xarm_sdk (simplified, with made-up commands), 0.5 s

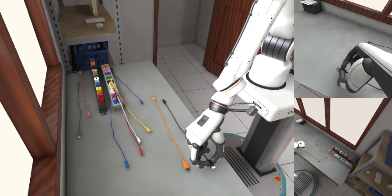R 495 255 37, -16 34 -93, 99 3 -16, 1, tips 24 49 156, 27 80 157, 9 64 90, -15 60 80, -31 60 73. Base. Camera 837 585 651, -25 -76 -61, -95 31 0
arm.set_servo_cartesian([495.2, 254.8, 36.6, -170.1, -20.0, 88.4])
arm.set_gripper_position(9)
arm.move_thumb(24.5, 48.9, 155.6)
arm.move_index(26.6, 79.6, 157.2)
arm.move_middle(9.2, 63.6, 89.7)
arm.move_ring(-14.5, 60.2, 79.9)
arm.move_little(-31.2, 59.6, 72.8)
base.move(0.0, 0.0, 0.0)

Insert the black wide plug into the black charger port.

arm.set_servo_cartesian([497.8, 232.4, 46.1, -173.1, -19.4, 99.4])
arm.set_gripper_position(0)
arm.move_thumb(27.3, 67.6, 146.1)
arm.move_index(29.5, 62.4, 147.4)
arm.move_middle(9.2, 64.1, 89.2)
arm.move_ring(-14.9, 60.6, 79.4)
arm.move_little(-30.9, 59.5, 72.3)
base.move(0.0, 0.1, 0.0)
